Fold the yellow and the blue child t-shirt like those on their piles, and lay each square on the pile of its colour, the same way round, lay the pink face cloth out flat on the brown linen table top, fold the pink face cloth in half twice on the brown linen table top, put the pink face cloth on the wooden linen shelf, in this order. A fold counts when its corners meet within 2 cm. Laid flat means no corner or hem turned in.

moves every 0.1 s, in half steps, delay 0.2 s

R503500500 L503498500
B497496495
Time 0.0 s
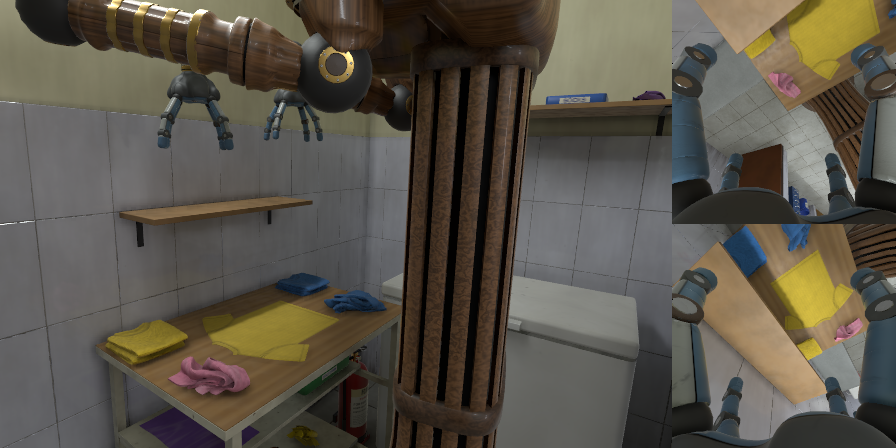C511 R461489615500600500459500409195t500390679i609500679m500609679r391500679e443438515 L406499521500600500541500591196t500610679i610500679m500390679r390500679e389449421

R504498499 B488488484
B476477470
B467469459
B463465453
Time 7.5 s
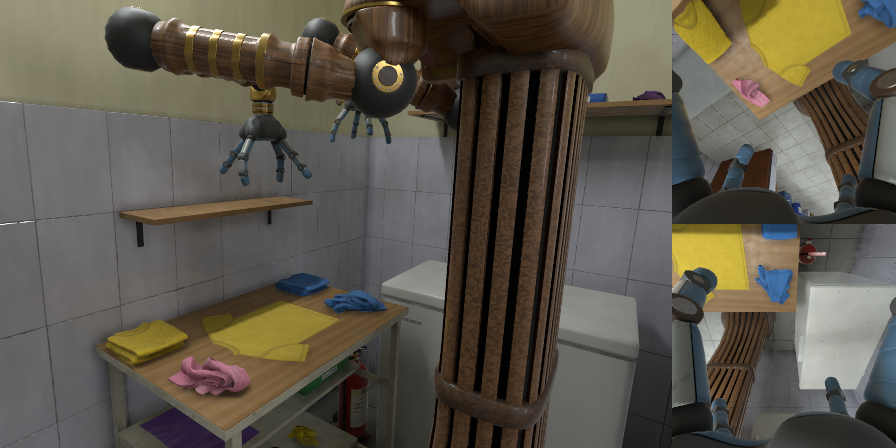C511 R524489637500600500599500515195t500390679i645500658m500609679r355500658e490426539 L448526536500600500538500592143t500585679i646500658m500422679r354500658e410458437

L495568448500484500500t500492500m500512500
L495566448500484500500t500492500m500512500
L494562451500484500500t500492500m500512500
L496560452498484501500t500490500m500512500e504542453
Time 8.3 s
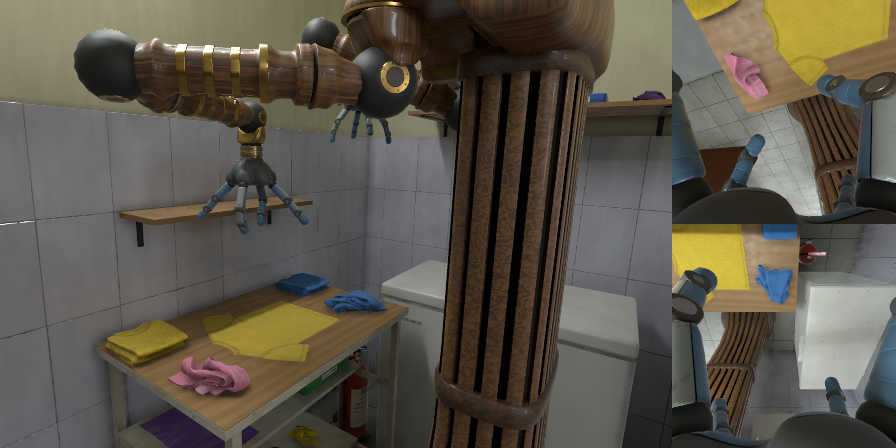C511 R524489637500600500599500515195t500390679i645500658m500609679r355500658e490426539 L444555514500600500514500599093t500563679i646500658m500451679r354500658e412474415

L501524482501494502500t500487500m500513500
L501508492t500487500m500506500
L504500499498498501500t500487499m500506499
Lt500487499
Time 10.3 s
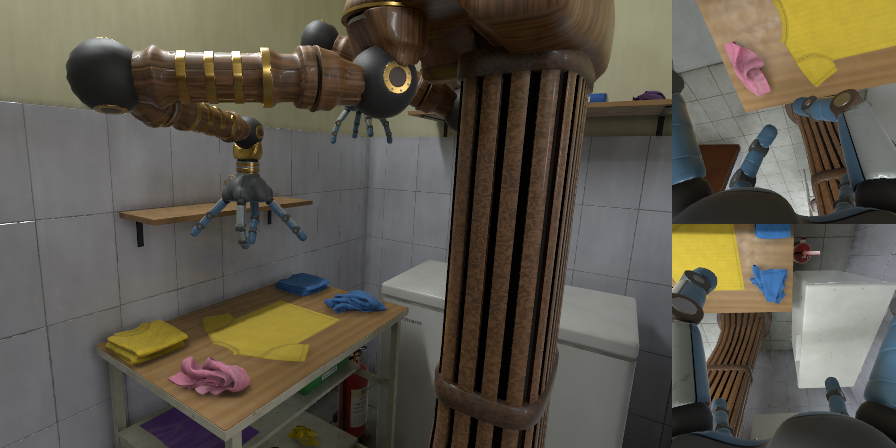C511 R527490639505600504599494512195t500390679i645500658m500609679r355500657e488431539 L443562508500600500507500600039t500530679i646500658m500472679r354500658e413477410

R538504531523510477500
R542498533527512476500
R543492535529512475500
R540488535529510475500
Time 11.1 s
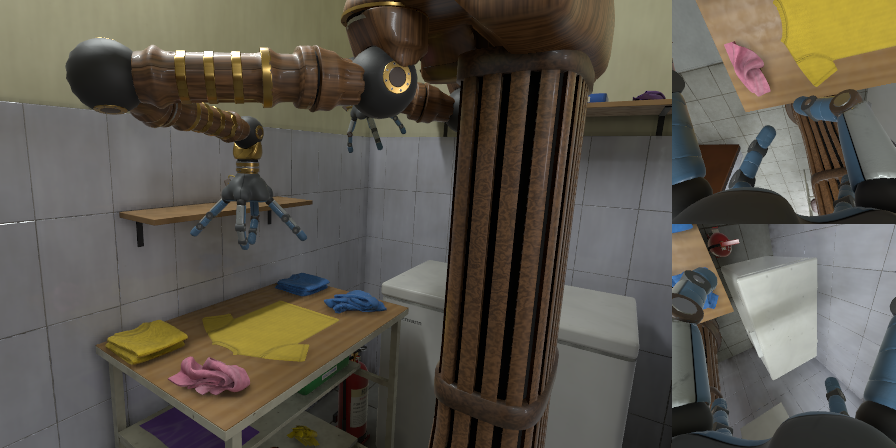C511 R543487654541584535591461488195t500390679i645500657m500609679r354500657e481459535 L443562508500600500507500600040t500530679i646500658m500470679r354500658e413477410

R518482516519504485500
R514486512514502489500
R511492507508500494500
hold
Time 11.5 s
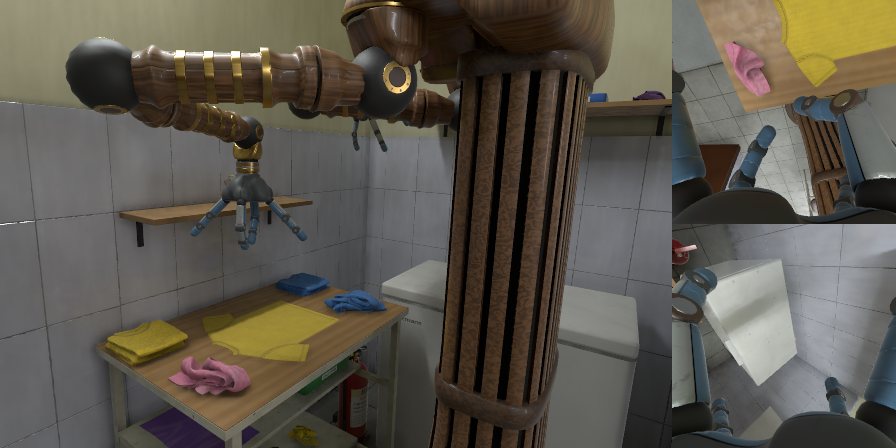C511 R547483659551573546586453479195t500390679i645500657m500609679r355500657e481469534 L443562508500600500507500600040t500530679i646500658m500470679r354500658e413477410

hold
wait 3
R506500501
hold
hold
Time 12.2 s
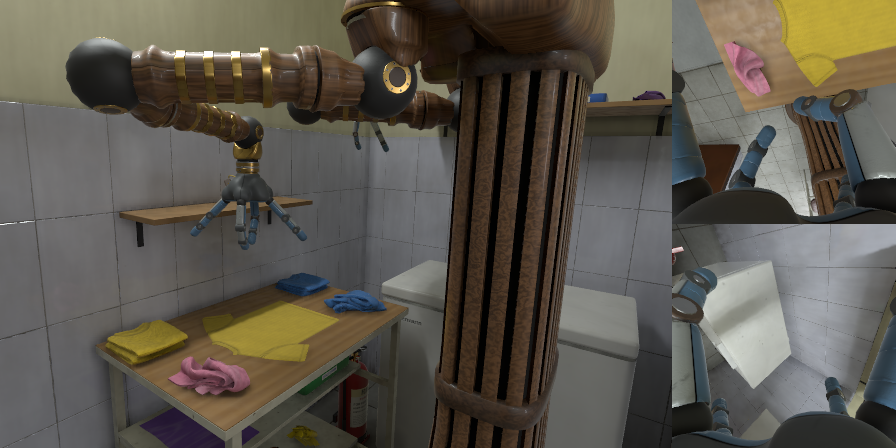C511 R548482659552571548585452478195t500390679i645500657m500609679r354500657e481470534 L443562508500600500507500600040t500530679i646500658m500470679r354500658e413477410

hold
R506500501e500496500
R510498500502504499500e499498496
R516498495505508496500e501500494
R522496493505510493500e500500490
R525492490507512489500e500498487 Le500502503
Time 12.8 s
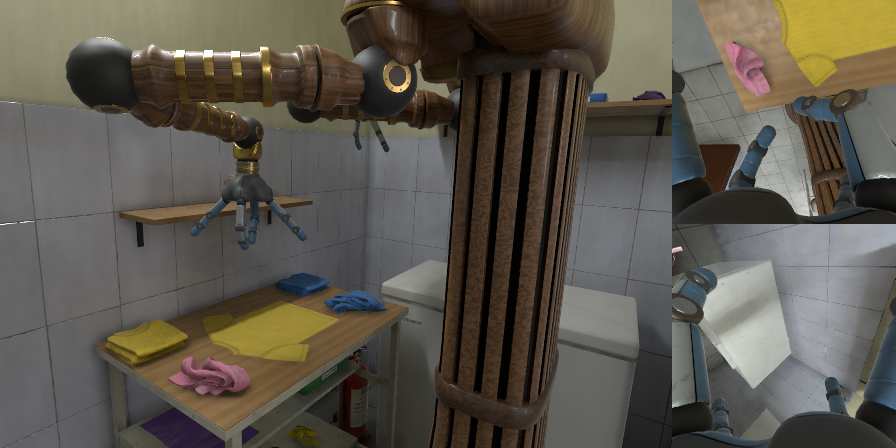C511 R549482659554570547584452475195t500390679i645500657m500609679r355500657e481469533 L443562508500600500507500600040t500530679i646500658m500470679r354500658e413477410

R530490489509514485500e501498482 Le500500503
R531488488511514481500e502498483
R531482491512514480500e501494479
R527478492517512479500e502496473
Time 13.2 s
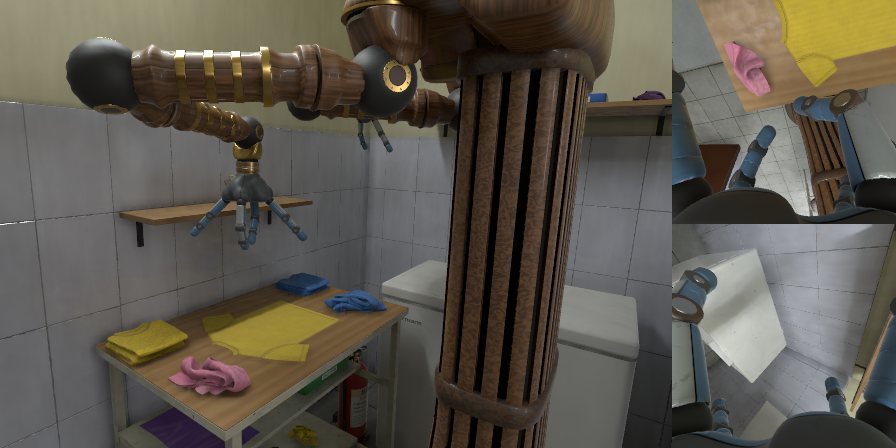C511 R554480656564562546577446465195t500390679i645500657m500609679r354500657e481467529 L443563508500600500507500600040t500530679i646500658m500470679r354500658e413477410

R522474495520508477500e503494472
R514472499519504475500e503494472
R505470503521500475500e503498472
R496470508521496475500e504498469
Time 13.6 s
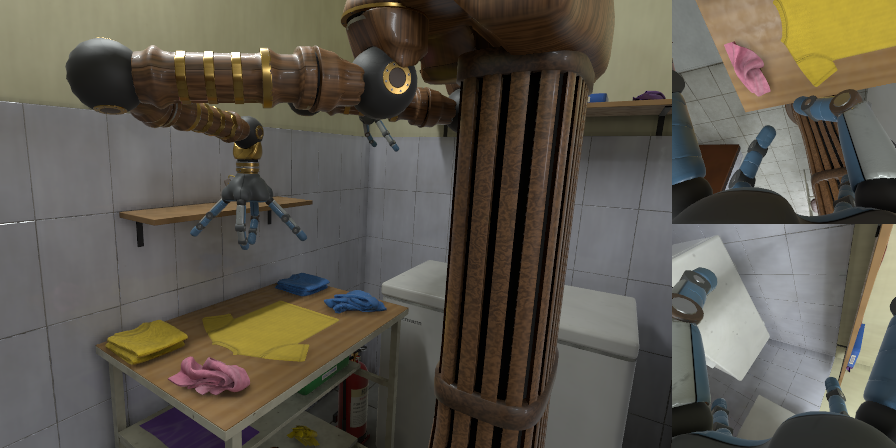C511 R559474655576544547564440452195t500390679i645500657m500609679r354500657e482464522 L443562508500600500507500600040t500530679i646500658m500470679r354500658e413477410

R487474513520490477500e505496471
R477478516518486481500e505498471
R469482519518482484500e506494475
R464490519516480485500e506494472
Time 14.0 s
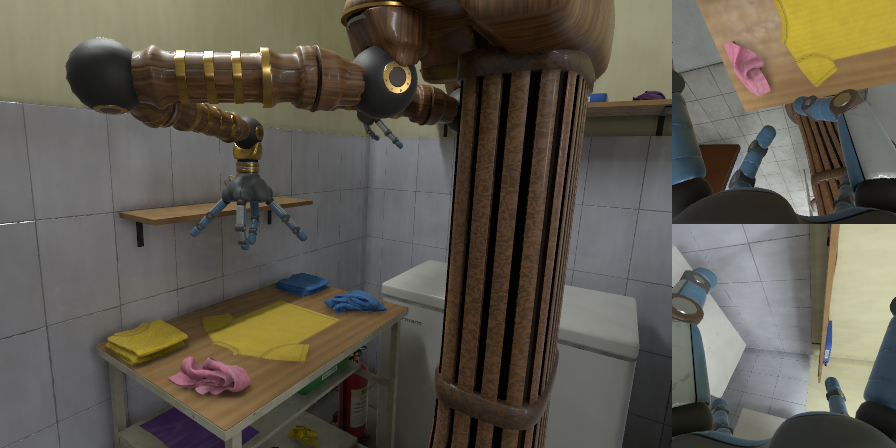C511 R557467657580523556556438445195t500390679i646500657m500609679r354500657e483461516 L443562508500600500507500600040t500530679i646500658m500470679r354500658e413476410

R461494518511480489500e506492475
R458498518508480491500e505496481
R458502515508480494500e505496481
R466506512506482495500e504498479
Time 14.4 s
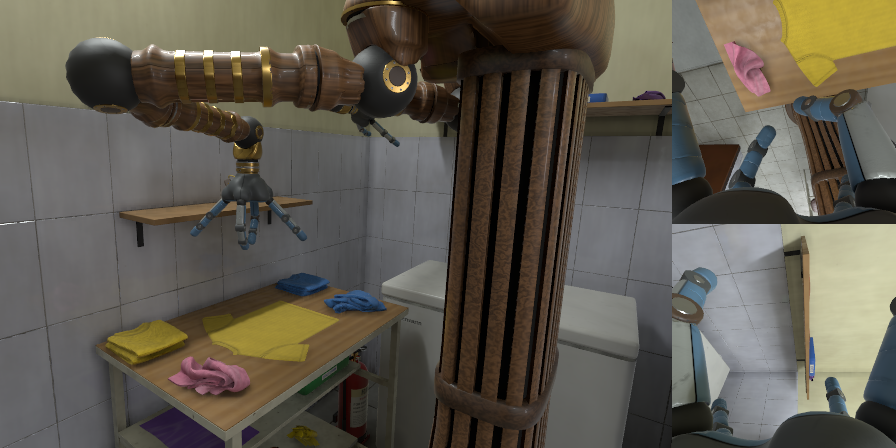C511 R548464662572509569558438447195t500390679i646500657m500609679r354500657e484459510 L443563508500600500507500600040t500530679i646500658m500470679r354500658e413477410

R473506508503484498500e504498489
R481506508502488499500e502500493
R491504505e500500497
hold
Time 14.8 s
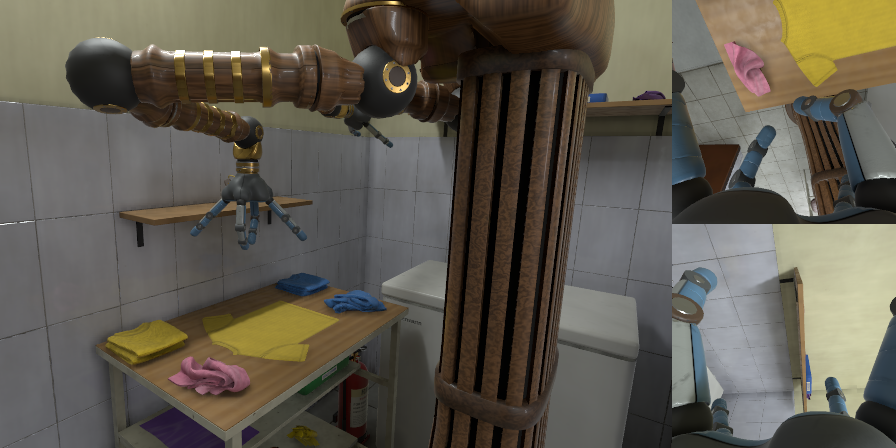C511 R539465665563504577562438452195t500390679i646500657m500609679r354500657e485458506 L443563508500600500507500600040t500530679i646500658m500470679r354500658e413477410

hold
hold
R496500508500492500500t500505500m500496500
R486504518500486503500t500510500m500490500
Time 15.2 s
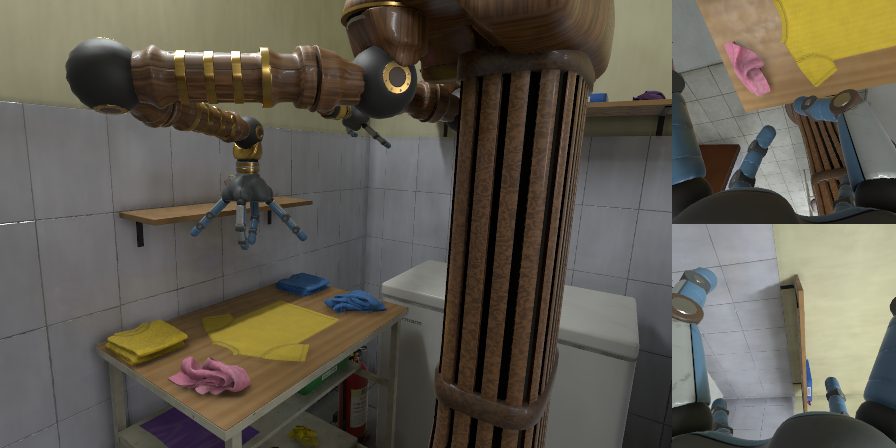C511 R538466665562503578563438453195t500390679i646500657m500609679r354500657e485458506 L443562508500600500507500600040t500530679i646500658m500470679r354500658e413477410

R483506524501484504500t500512500m500488500
R481506528501482504500t500510500m500489500
R477506529499478506500t500507500m500489500
R473504527499476506500t500505500m500489500
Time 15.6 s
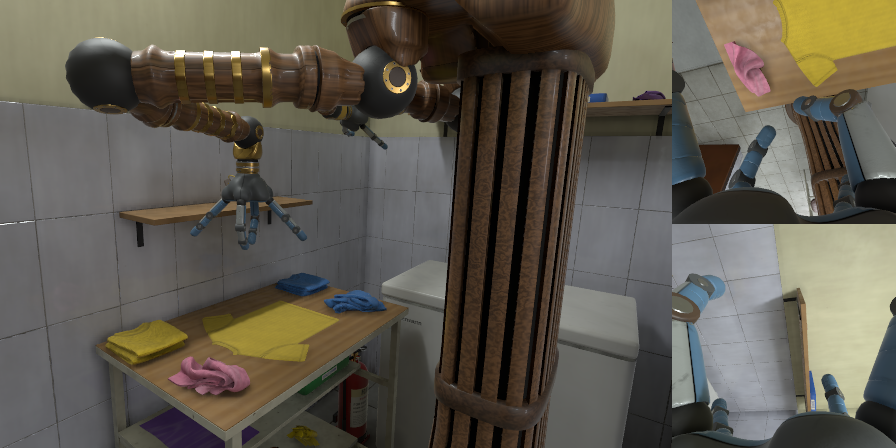C511 R533467670553504585569440460174t500403679i646500657m500597679r354500657e485459507 L443562508500600500507500600040t500530679i646500658m500470679r354500658e413477410

R467504526501474504500t500505500m500489500
R464504526501472504500t500506500m500489500
R462502523499472506500t500507500m500489500
R461502521499470506500t500508500m500489500
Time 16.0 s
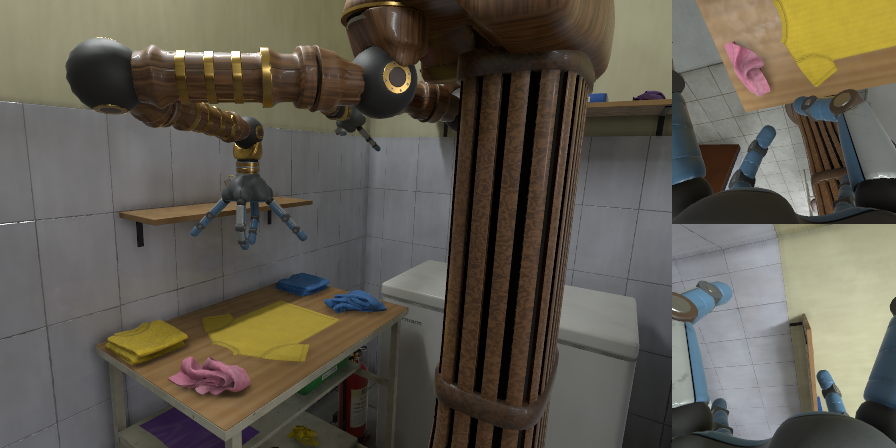C511 R524468676535506593578442474154t500410679i646500657m500584679r354500657e485459508 L443562508500600500507500600040t500530679i646500658m500470679r354500658e413477410

R458500518502470506500t500508500m500489500
R456500515502470506500t500508500m500489500
R455498510502470506500t500508500m500488500
R455496508502470506500t500508500m500488500
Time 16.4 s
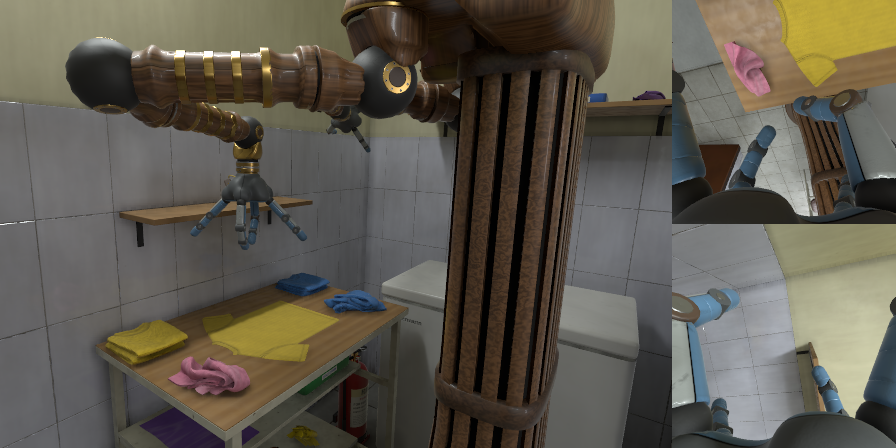C511 R513468680514506599584446491131t500420679i646500657m500571679r354500657e484459509 L443562508500600500507500600040t500530679i646500658m500470679r354500658e413477410

R456494502504470505500t500508500m500488500
R458494498504470505500t500509500m500488500
R458494495504470505500t500511500m500487500
R461492493502472503500t500512500m500487500
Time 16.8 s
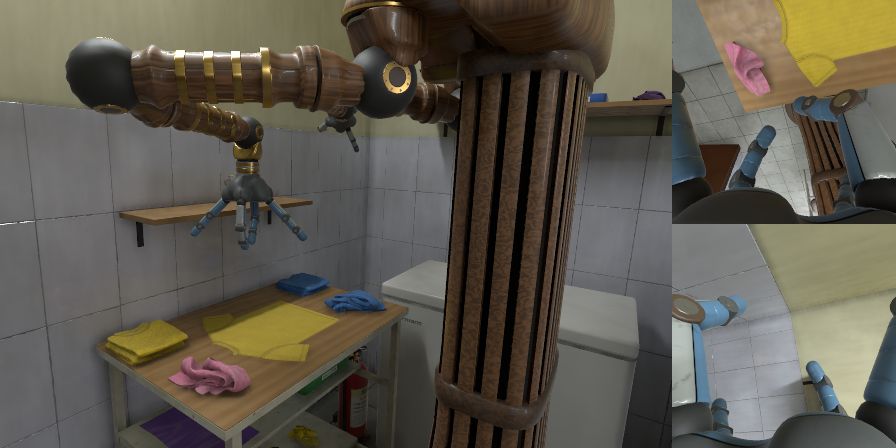C511 R501467681492504600586449509107t500430679i646500657m500557679r354500657e484461510 L443562508500600500507500600040t500530679i646500658m500470679r354500658e413477410

R464492490502474503500t500512500m500487500
R467490488504476505500t500513500m500487500
R470490488504478505500t500513500m500487500e498502507
R474492487502478503500t500513500m500488500
